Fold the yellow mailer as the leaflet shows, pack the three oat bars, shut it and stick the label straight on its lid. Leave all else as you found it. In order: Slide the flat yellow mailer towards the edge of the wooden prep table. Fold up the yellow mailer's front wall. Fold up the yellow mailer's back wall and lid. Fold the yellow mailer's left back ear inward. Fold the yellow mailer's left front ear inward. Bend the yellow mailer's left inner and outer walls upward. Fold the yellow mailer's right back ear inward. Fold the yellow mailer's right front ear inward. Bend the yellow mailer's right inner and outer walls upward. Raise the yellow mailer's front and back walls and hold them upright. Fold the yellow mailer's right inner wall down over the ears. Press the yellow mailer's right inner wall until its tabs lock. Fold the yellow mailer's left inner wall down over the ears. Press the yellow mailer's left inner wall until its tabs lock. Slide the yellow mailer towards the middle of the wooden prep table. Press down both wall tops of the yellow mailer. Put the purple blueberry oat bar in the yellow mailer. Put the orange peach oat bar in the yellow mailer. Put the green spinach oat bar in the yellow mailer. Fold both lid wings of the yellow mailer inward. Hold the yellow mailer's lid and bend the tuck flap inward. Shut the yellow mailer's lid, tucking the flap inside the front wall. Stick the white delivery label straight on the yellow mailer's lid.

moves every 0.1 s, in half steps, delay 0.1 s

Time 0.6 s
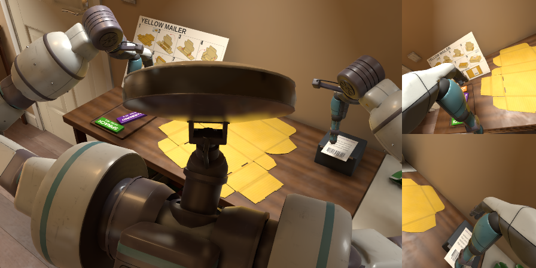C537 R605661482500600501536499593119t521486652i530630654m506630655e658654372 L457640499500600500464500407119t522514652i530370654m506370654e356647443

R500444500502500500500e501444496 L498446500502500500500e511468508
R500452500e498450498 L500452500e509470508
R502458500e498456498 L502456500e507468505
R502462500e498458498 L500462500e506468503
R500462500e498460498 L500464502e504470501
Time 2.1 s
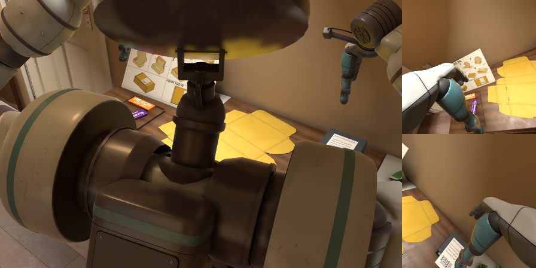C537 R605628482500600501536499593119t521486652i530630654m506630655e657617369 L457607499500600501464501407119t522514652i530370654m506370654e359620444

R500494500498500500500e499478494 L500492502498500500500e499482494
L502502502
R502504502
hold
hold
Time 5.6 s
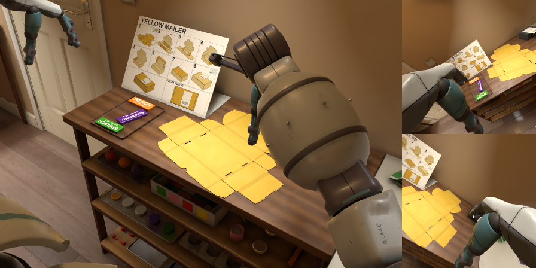C537 R542627431501600500558499581119t521486652i530630654m506630655e563615308 L403606484501600500442500419119t522514652i530370654m506370654e294618455

hold
hold
hold
Lt511494502i501495498m500498500
Lt549464500i502486494m500486498
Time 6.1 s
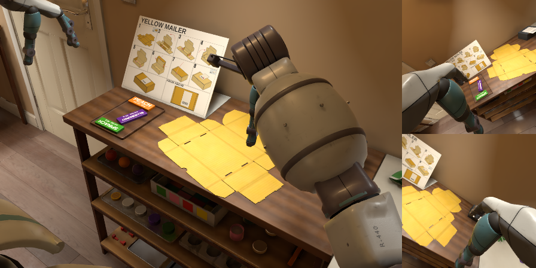C537 R542627431500600500558500581119t521486652i530630654m506630655e563615307 L403606484500600500442500419119t523513652i530370653m506369654e294618455

Lt573427482i505467481m500467491
Lt561398457i506458470m500457482
Lt509393442i505469475m501462479
Lt480426456i503485486m501473481
Li502494493m500486488
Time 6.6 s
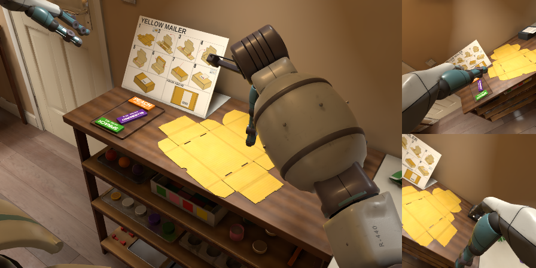C537 R542627431500600500558499581119t521486652i530630654m506630655e563615307 L403606484500600500442500419042t589385599i536329627m506317632e294618455

Lt485488494i501498497m500493493
Lt492495499
Rt511506502i500505498m500502500
Rt549536500i502514494m500514498 Lt499499500i501493492
Rt573573482i505533481m500533491
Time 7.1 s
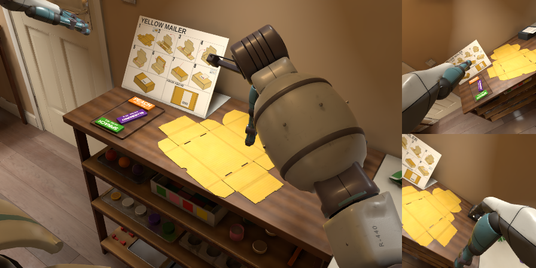C537 R542627431500600500558499581119t537495654i530633652m506634654e563615307 L403606484500600500442500419033t573373593i537330628m506310626e293618455

Rt561602457i507542470m500546481 Lt501500499
Rt510607442m501539479 Lt501500499i500496495
Rt480574456i503515486 Lt499499499i500500499
Ri501506494m501512488 Lt498499499
Rt484512495i500501499m500507493 Li500500499
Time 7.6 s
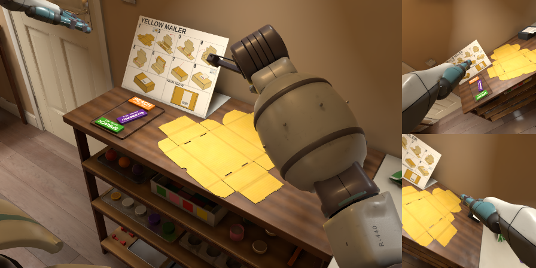C537 R542627431500600500558499581035t580623594i537673626m506685631e563615307 L403606484500600500442500419033t574372592i537328626m506310626e293618455

Rt492504499i500501499 Li500495493
Ri500501498
R496502501502500502500t497501499i501504495
R491506505503500507500t500501498
R485510508502500512500t500501499 Li501496495
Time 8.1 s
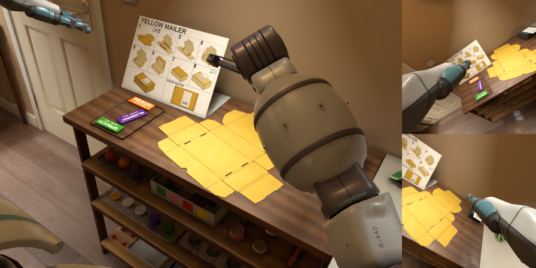C537 R541627431498600502558500581034t572627592i537674623m506690626e563615307 L403606484500600500442500419033t572372591i537326624m506310626e293618455

R478512513503500517500i500500499e500504500
R471514516505502521500e500502498
R467516517506502525500e498506498 Li500500499
R461516518507504532500t500500499i500505494e498512498
R454516519508504538500e499514496
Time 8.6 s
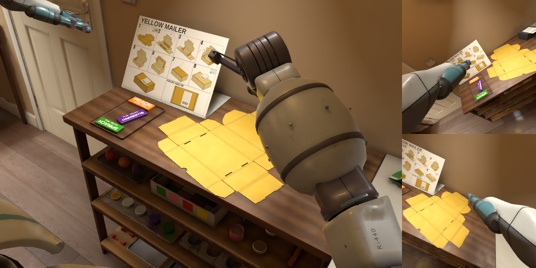C537 R532631435477597506559509580032t573628592i537672626m506690626e562617307 L403606484500600500442500419033t572372591i537328626m506310626e293618455

R450512520507506542500t499500500e499516496 Li501495493
R448506524509508546500e497516495
R443504525508510552500i500499500e497518495
R443500525507514558500e497520495
R445494526504516561500e497522495
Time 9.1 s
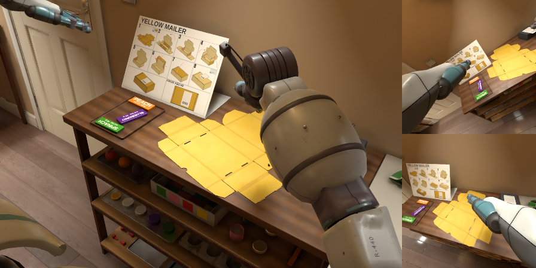C537 R515632442439577516557529577032t572628592i537671627m506690626e561621307 L403606484500600500442500419033t572372591i537326624m506310626e294618455

R449484528503518567500i501506493e495522495
R452474531502520573500e495524493
R463470530500524577500e493528493
R475464532497526581500e493526491
R490458535494528584500i500500499e493524491
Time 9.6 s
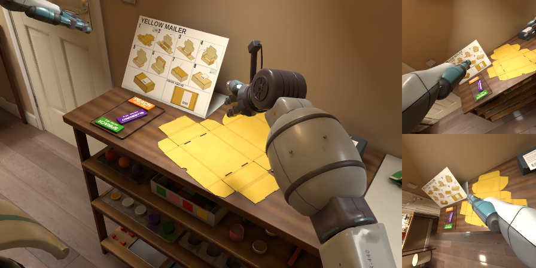C537 R503623451408524532539562568034t572628592i537675623m506690626e560628306 L403606484500600500442500419033t572372591i537326624m506310626e293618455

R508458538490530589500e493528491
R526460541487532593500i500500499e493530491
R546464542484534597500i501505494e491530491
R566474541480536598500e492530489
R585486540480536600500e492530489
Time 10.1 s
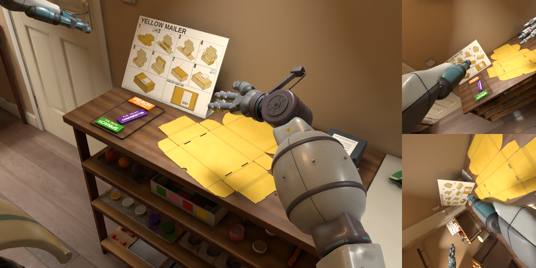C537 R513609463432456559491584553033t572628592i537674624m506690626e558635304 L403606484501600500442500419033t572372591i537326624m506310626e293618455

R601504539477536602500i500499500e490530488
R614526535477536606500i500499500e490530488
R621542528477538604500
R614552522478536598500i500506493
R592536519484534587500
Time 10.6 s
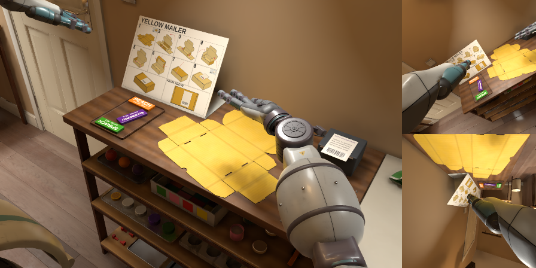C537 R546615472511441580436557551032t572628592i537671627m506690626e555643302 L403606484500600500442500419033t572372591i537326624m506310626e294618455

R570532517485532579500
R556540515484532572500e502492511
R547554510481532568500i500499500e502492511
R538570504475530567500e500494510
R529580497473528567500
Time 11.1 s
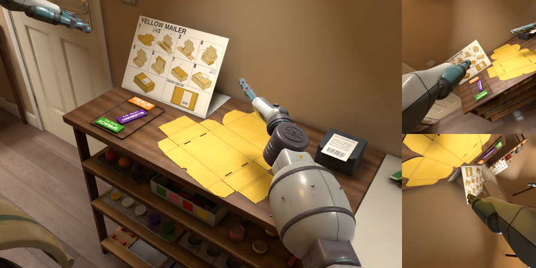C537 R564630475563480575427518566032t572628592i537671627m506690626e555643304 L403606484500600500442500419033t572372591i537326624m506310626e294618455

R516590490471528564500i501506493
R505598483468526560500e500496510
R500596478466526559500e502496512
R508592475466530559500
R526576478468536560500i500500499
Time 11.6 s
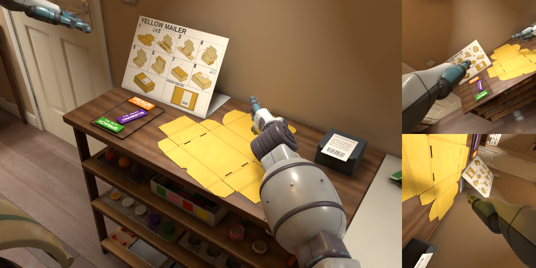C537 R567659469575539554441500581034t572628592i537675623m506690626e555642307 L403606484500600500442500419033t572372591i537326624m506310626e294618455

R537558482470542558500
R533550483471542556500i500499500e499482544
R521542481471540552500i501505494e499480542
R509530479474538548500e498482540
R500524478474534546500e496486538
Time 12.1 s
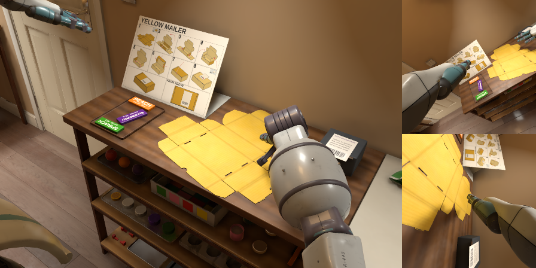C537 R573674462556582513475502597033t572628592i537674624m506690626e555638318 L403606484500600500442500419033t572372591i537326624m506310626e294618455

R493514479477532543500e496484536
R487508482478530539500i500499500e496484536
R482502485478526535500i500499500e497484534
R482496487481522531500e497486532
R482492489483520528500i500505493e498486528
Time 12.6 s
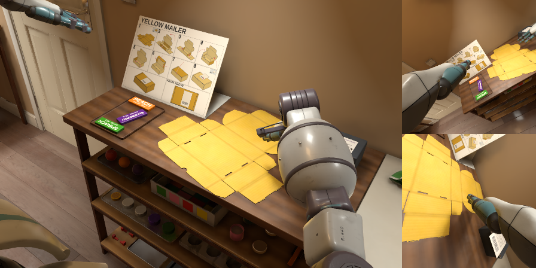C537 R568676456523596485497516599032t572628592i537671627m506690626e554634327 L403606484500600500442500419033t572372591i537326624m506310626e294618455

R480490489484516526500e496488526
R483488491486514522500e496488522
R485490493489512518500
R485492493490510515500
R488492496492506509500
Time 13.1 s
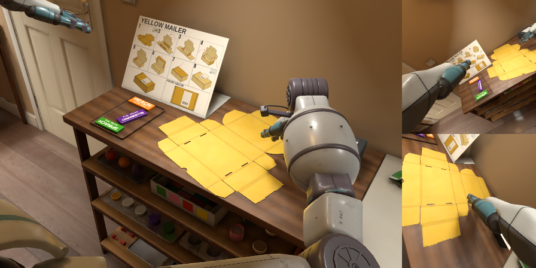C537 R562674453502596472505528596033t572628592i537674624m506690626e553632332 L403606484500600500442500419033t572372591i537326624m506310626e294618455

R494494497495504505500
R496496497497502504500
hold
Ri500499500
Ri501504495
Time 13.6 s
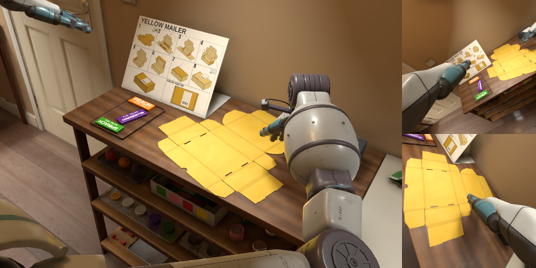C537 R561673453498595469506531595033t572628592i537673625m506690626e553632333 L403606484500600500442500419033t572372591i537326624m506310626e294618455

hold
R500510500 L508506503500502500500
R500532500 L534526514497506504500
R500548500498502500500i500499500 L561546524495510505500
R504540503 L574556528495512505500
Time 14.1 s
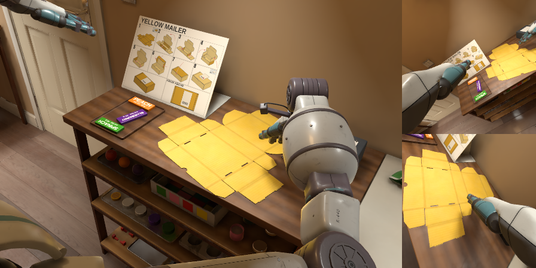C537 R561678452498595469506531595033t572628592i537674624m506690626e552634333 L409611486499600498438498421033t572372591i537326624m506310626e300622458

R502518502 L572556528497512506500
R500502500i501506493 L569552527497512506500
L567550525497512506500
L569552525497512504500
Ri500500499 L572554530497512504500
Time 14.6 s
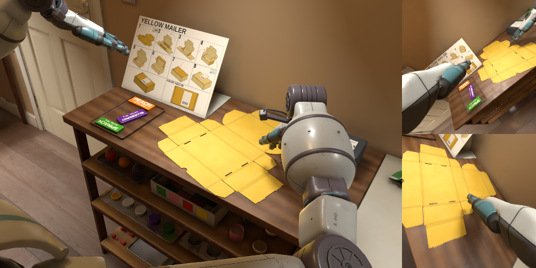C537 R561680452498595469507531595034t572628592i538675622m506690626e552635333 L428625493493600494430491429034t572372591i537326624m506310626e319631464

Ri500500499 L572554530497514506500
Ri500500499 L572554530497514506500
Ri500505494 L570552530497512504500
L570552528497512504500
L572552530497512504500
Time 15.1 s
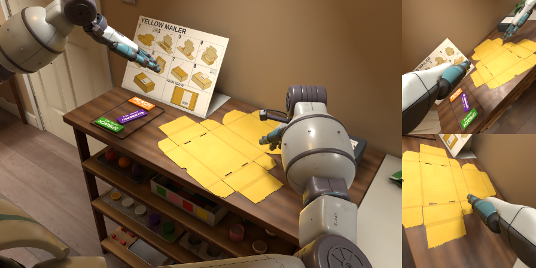C537 R561680453498595469507531595033t572628592i537674624m506690626e552635333 L447639501486599491423484438034t572372591i537326624m506310626e337637467

Ri500499500 L574552530497512506500
Ri500499500 L572554530497512506500
L572554532497512504500
Ri501506493 L572552532497512504500
Ri501507492 L574550532497512504500e573498502
